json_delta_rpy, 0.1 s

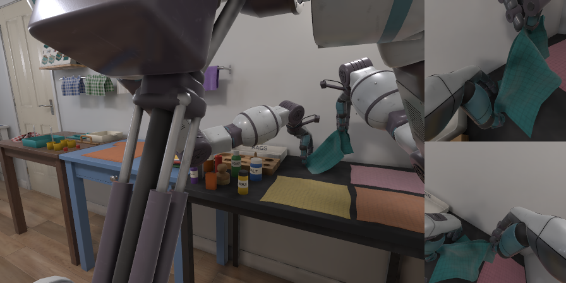R 852 -201 972, 9 -1 -100, 100 0 9, 0, tips 22 51 152, 31 68 154, 6 64 153. L 846 -72 822, -2 -14 -99, -100 10 1, 60, tips 21 -18 153, 30 -98 155, 5 -98 155. Base. Camera -241 -165 1120, 86 46 -21, 47 -88 -1

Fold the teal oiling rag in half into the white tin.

{"left": {"position": {"x": 0.0, "y": -4.6, "z": -0.8}, "grip": 0.50}}
